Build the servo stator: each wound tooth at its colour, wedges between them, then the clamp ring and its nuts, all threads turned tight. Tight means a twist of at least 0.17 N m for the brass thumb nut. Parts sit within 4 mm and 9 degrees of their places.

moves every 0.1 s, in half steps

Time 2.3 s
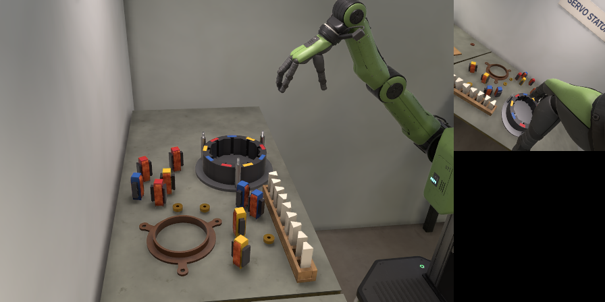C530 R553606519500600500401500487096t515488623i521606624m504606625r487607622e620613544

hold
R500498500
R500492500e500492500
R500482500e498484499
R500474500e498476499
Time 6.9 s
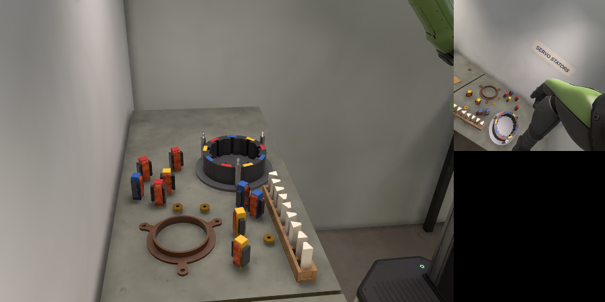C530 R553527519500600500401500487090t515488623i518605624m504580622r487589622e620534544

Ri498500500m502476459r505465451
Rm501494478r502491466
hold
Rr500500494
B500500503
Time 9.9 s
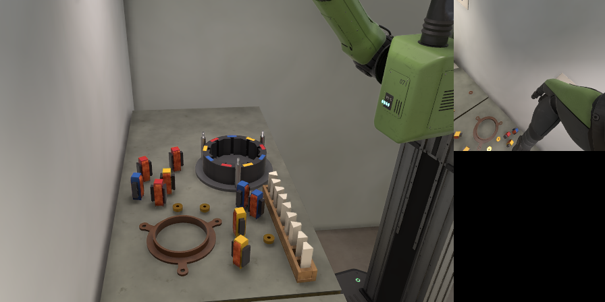C530 R494527467500600500406500466072t515488623i516605624m506544574r490540566e553534505

B500500556
B500500559
R501500496 B501500552
R505496504 B500500538
B500500518
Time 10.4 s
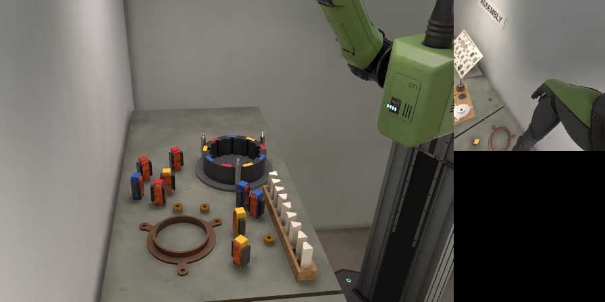C530 R504527439500600500414500449072t515488623i516605624m506544574r490540566e555533489

R498498506
R496500505
hold
hold
hold
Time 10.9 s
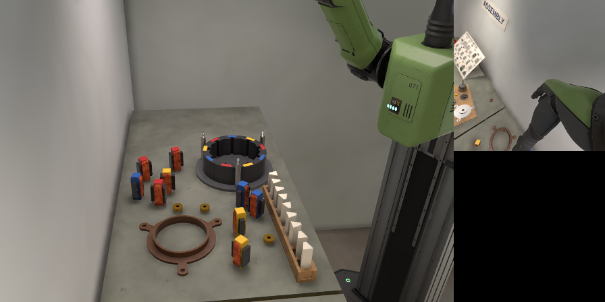C530 R504527439500600500414500448072t515488623i516605624m506544574r490540566e555534488

hold
hold
R478506513496504499500t500502501i500498501
R454514528492508497500t500510501i499490501
R433522543489514496500t500512501i499489501
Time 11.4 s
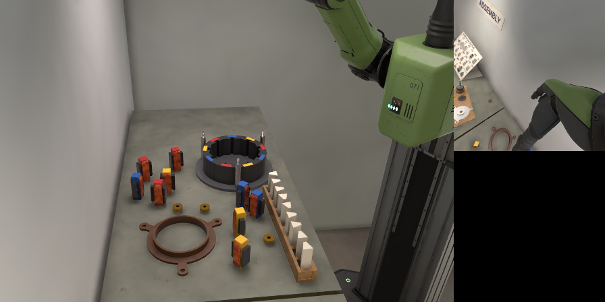C530 R501528440501600498413500450070t515488623i516604624m506544574r490540566e551536489

R420528554487516495500t500514501i500487501
R420534560487518495500i500487500
R424536561488520498500i500487500
R428538561488520498500t500502498i500489500
R432542564490520498500t500508499i500489500
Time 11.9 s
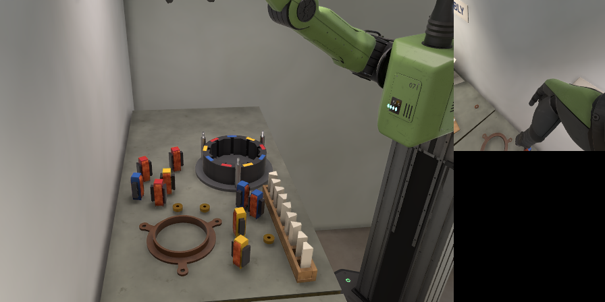C530 R481536455503599486406498465044t515504625i515583625m506544574r490540566e536549496

R435546568491520501500t500510500i500495500
R436548568491520501500t500511500i500495500
R442552570493522502500t500501500i500499500
R447554570494522504500t500508499i501488498m500500499r500500499
R451558569493522506500t500501500i500498500m500500501r500499500
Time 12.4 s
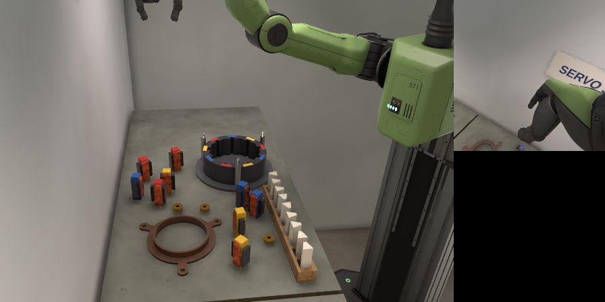C530 R463550474498597477401494486029t515515624i515573625m506544574r490540566e524566504

R453560570495522507500t500504500m500500501r500499500
R455562571497524508500t500506500i500497500m500500501r499500500
R459562570497524509500t501519497i502483496m500500497r500501498
R465566570498524510500t500502500i500502500m500500499r500501500
R468568569500524511500m500500501
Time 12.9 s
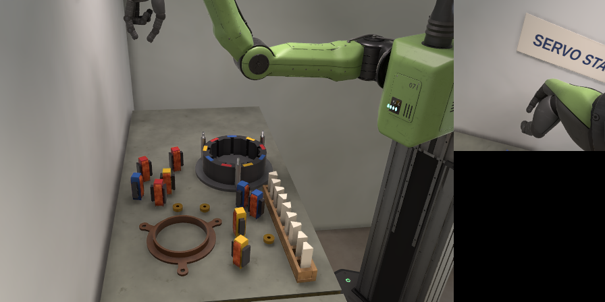C530 R451567493485596475401486508008t516529623i517561623m506544573r490540565e518587515

R471570568501524513500m500500502
R474572569501524513500
R479572569503522516500
R483574568505522517500
R486576567504522518500
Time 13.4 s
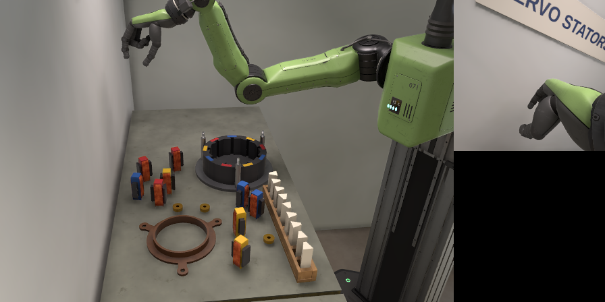C530 R444584509468593481407474526023t515521624i515573625m506544574r490541566e518610530

R488576566504520518500
R491578565506518519500
R495580564506514519500
R498582563508512520500
R500576558506508519500
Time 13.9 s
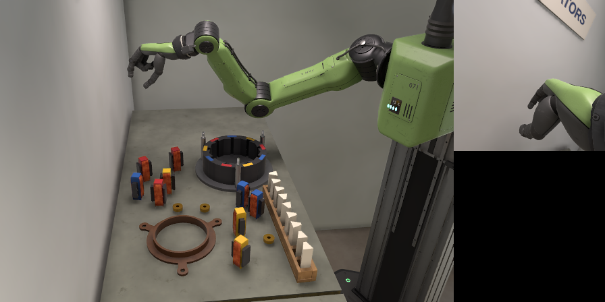C530 R441607529448585493420455539023t515521624i515573625m506544574r490541566e528630552

R501548537504504512500
hold
hold
hold
hold
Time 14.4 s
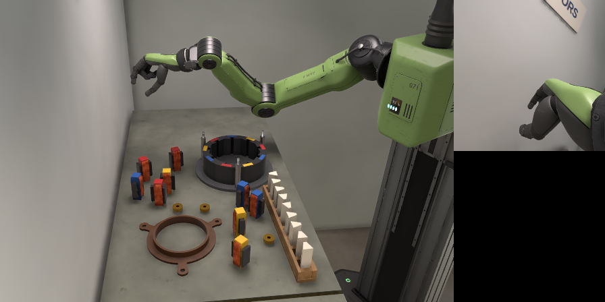C530 R441613534444583495423450540023t515521624i515573625m506544574r490541566e533634560

hold
hold
R500500500
hold
hold
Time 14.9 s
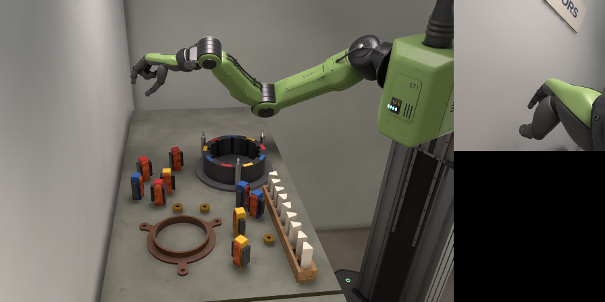C530 R440613534444583495423450540023t515521624i515573625m506544574r490541566e533634560

R504536525504500508500
R505572549507498515500
R509588561506494517500
R514586561505488515500
R517586553505480510500
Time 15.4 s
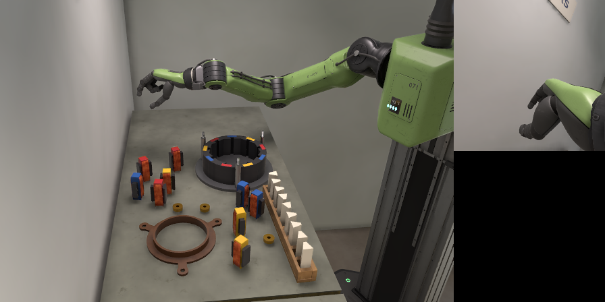C530 R442629546435576496428440534023t515521624i515573625m506544574r490541566e546634582

R521582548503474503500
R523576542502470494500
R524568534502468488500
R522554521500468483500
R520538509501470481500
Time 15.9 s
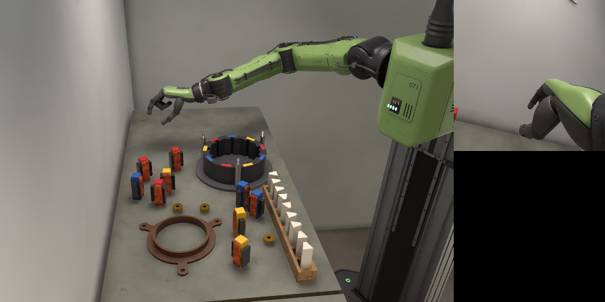C530 R447648556442579481418443512023t515521624i515573625m506544574r490541566e555610603

R518526498502470477500
R515518488503472475500
R514512480503474475500
R513508471503474474500
R512504462505474474500
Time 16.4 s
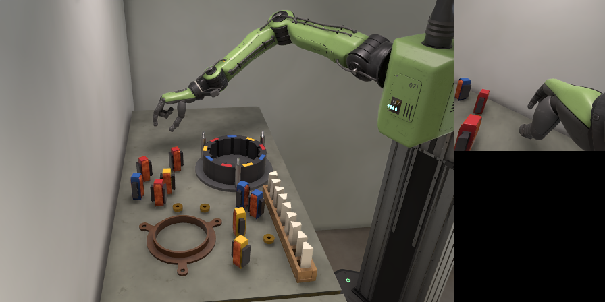C530 R453653552467590471408463488023t515521624i515573625m506544574r490541566e547584600

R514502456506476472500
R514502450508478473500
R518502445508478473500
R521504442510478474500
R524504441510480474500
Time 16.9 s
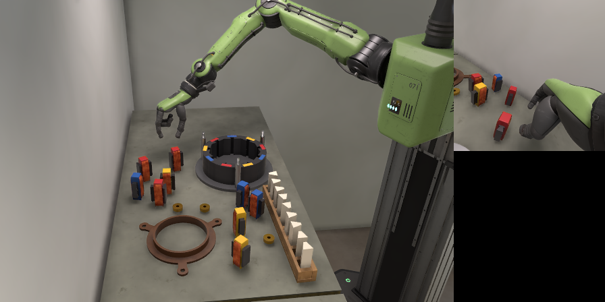C530 R459655538497596473407488466023t515521624i515573625m506544574r490541566e535567583

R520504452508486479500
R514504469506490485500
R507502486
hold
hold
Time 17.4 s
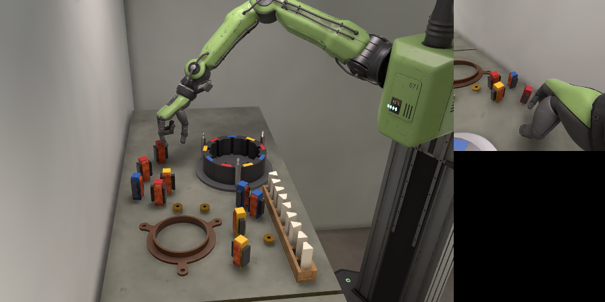C530 R462656531510597478409500459023t515521624i515573625m506544574r490541566e530563574

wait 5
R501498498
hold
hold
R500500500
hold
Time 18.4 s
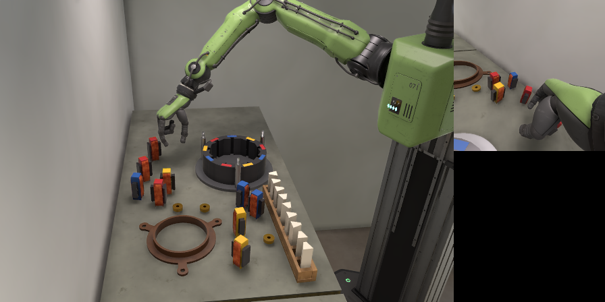C530 R462655531510597478409500459023t515521624i515573625m506544574r490541566e531563574

R492498505504500501500
R477496515508498503500
R464494527512498507500
R453494536516498508500
R447494540518498509500
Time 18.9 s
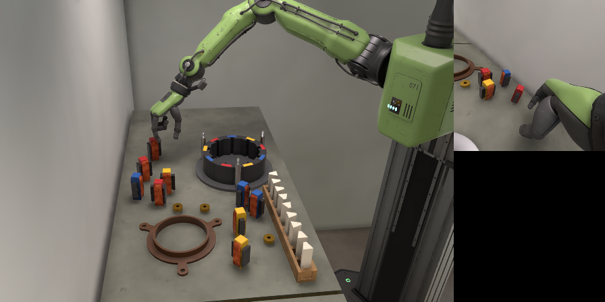C530 R456655535507598484409499458023t515521624i515573625m506544574r490541566e529563571

R444492541520498509500
R451494535518498509500
R465494525515498506500
R479496516
R491498507503500503500
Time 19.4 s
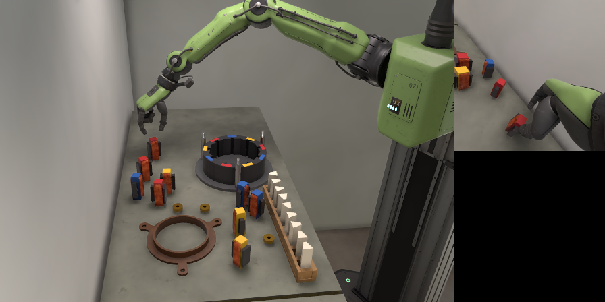C530 R444653545501600499410500456023t515521624i515573625m506544574r490541566e525565565

hold
hold
hold
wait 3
R501510498e500510500
R501526498e500528500
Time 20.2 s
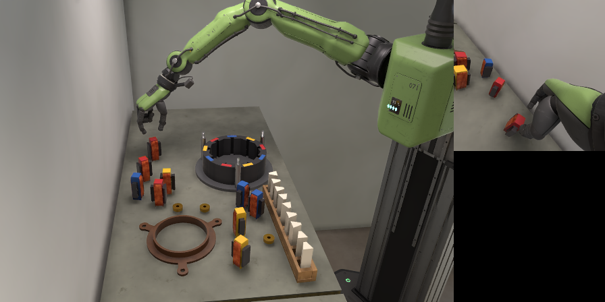C530 R444654545500600500410500456023t515521624i515573625m506544574r490541566e525566565

R500540500e498540499
R497540501e499542497
R499532502e499532497
R500514500
hold
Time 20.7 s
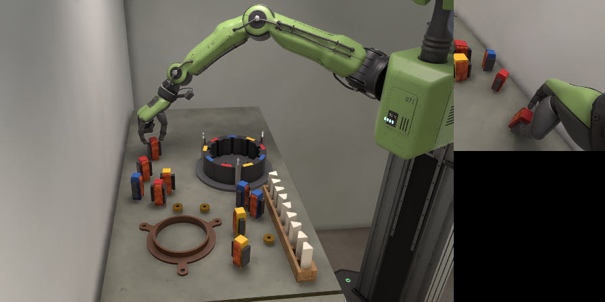C530 R444662546500600500410500456023t515521624i515573625m506544574r490541566e525574565

hold
hold
hold
Rt500505500i500496500
Rt500506500
Ri500496500
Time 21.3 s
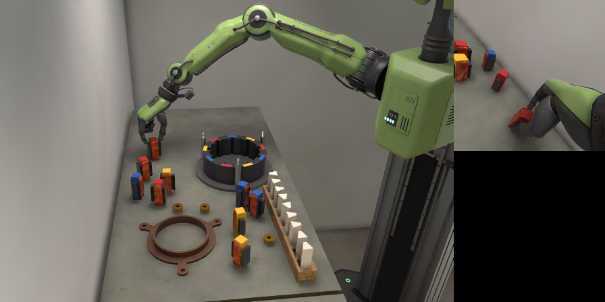C530 R444662546500600500410500456018t515524624i516571625m506544574r490541566e525574565

Rt500505500i500496500
Rt500504500i500496500
Rt500504500i500496500
Rt500504500i500495500
Rt500504500i500495500
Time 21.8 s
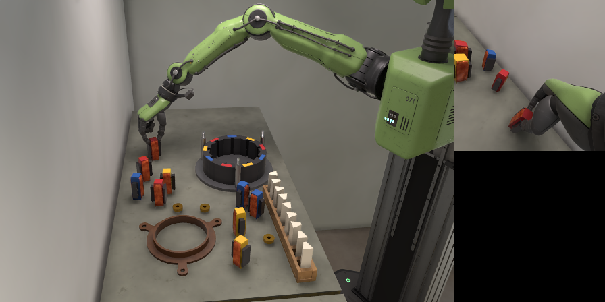C530 R444662546500600500410500456009t515530625i516565626m506544574r490541566e525574565

Rt500499500i500495500
Rt500508498i500493498m500500499
Rt502523491i503478491m500500497r500500498
Rt504538482i506467482r500500497
Rt505541479i508464480m500500497
Ri508464480m500500497r500500497
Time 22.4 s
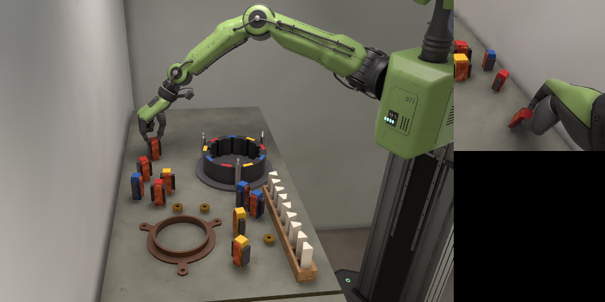C530 R444662546500600500410500456006t516532624i516562625m506544572r490541563e525574565

Rm500500497r500500497
Rm500500497
Rm500500497r500500497
R501498498
R501492498m500500497r500501497e501492498
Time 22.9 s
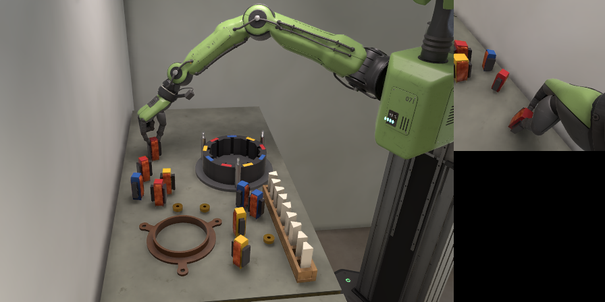C530 R444662546500600500410500456006t515532624i515562625m506544567r490541559e525574565

R501478498e499480497
R500460500500500500500m500500497r500501498e500464500
R501444498e502454501
R503434499e503450503
R503440499m500501498r500501499e501452503
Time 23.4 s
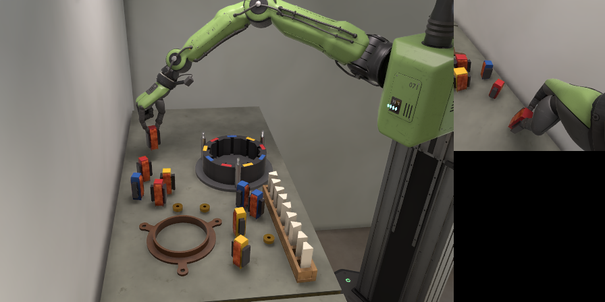C530 R444650545500600499410500455006t515532624i515562625m507544564r490542557e525565565

R502448501e500454500
R502454501e500456500
R503452499e500456500
R503450499e500454500
R503454499e499456497
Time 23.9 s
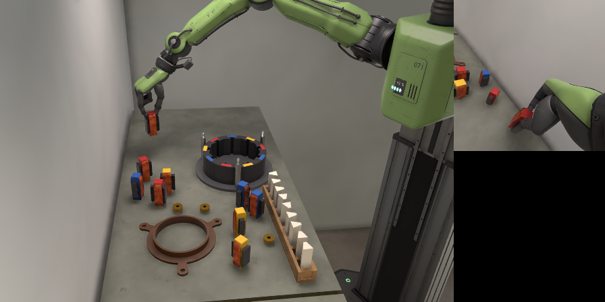C530 R443638546500600499410500456006t515532624i515562625m507545562r490543556e525552565

R503466499e497462497
R503482499
hold
hold
hold
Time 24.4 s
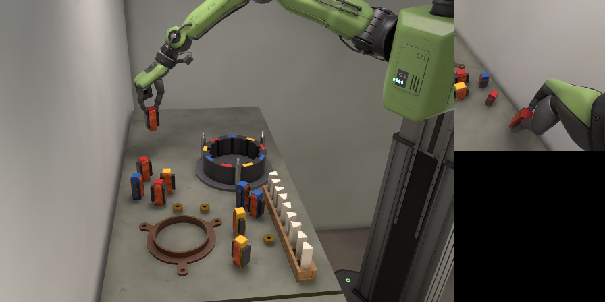C530 R444635546500600500410500456006t515532624i515562625m507545562r490543556e525547565

hold
R501496498
B500500492
B500500477
R501498503 B500500463
R502496507 B500500461
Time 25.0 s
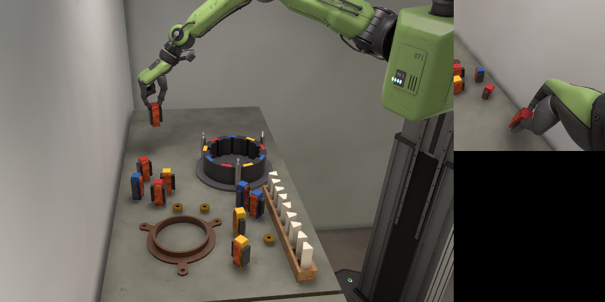C530 R445635553500600500408500460006t515532624i515562625m507545562r490543556e529547571

R502496505 B500500473
hold
R500496489
hold
hold
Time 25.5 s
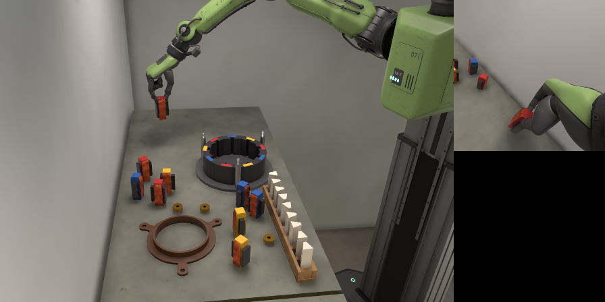C530 R449635565500600500406500466006t515532624i515562625m507545562r490543556e532547577

hold
hold
hold
hold
R501494498
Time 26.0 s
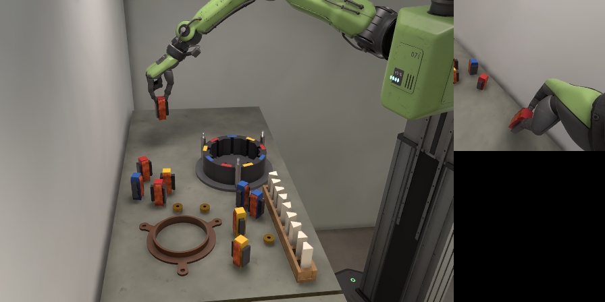C530 R449635565500600500406500466006t515532624i515562625m507545562r490543556e532547576

R502488501e500490500
R502482501e500488500
R503484499
hold
hold
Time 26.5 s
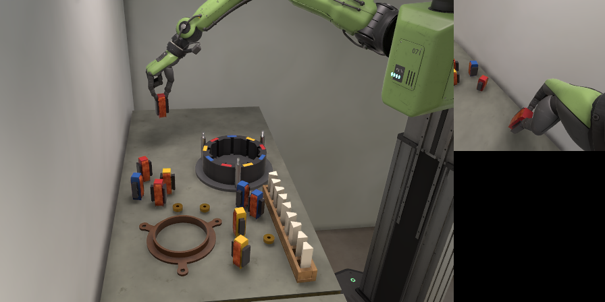C530 R449633565500600500406500465006t515532624i515562625m507545562r490543556e532545577

hold
hold
R508498495503492499500
R518500492505482498500
R528502489507474494500
R532502488507468494500t504539480
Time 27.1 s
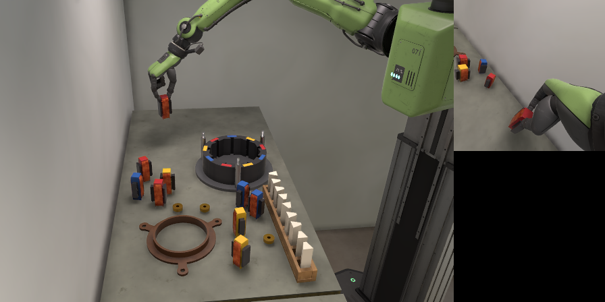C530 R452633564502600503411503455006t515532624i515562625m507545562r490543556e533545577

R534502489507466494500
R536502490505466493500
R536502488505466493500
R536502488504464495500
R536500490502464494500
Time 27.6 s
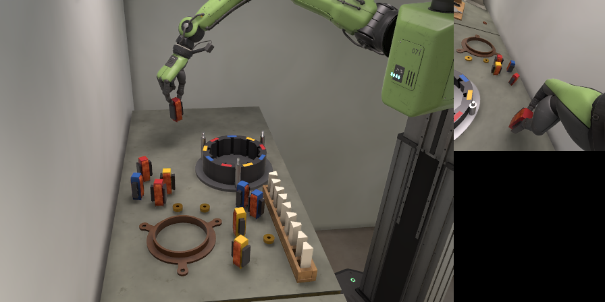C530 R462635562506599508430510429006t515532624i515562625m507545562r490543556e534544579

R538500490502464494500
R536502490501464496500
R536502490500464496500
R536500490500466496500
R534498489500466496500
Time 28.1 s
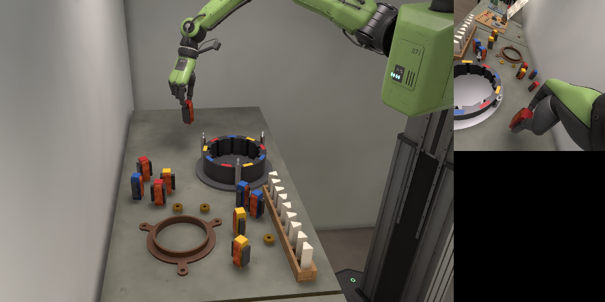C530 R471636559506599511458512410006t515532624i515562625m507545562r490543556e535544580

R535498487500464496500
R535498487499464497500
R533498486497466497500
R532498488497464497500
R530498488497464497500
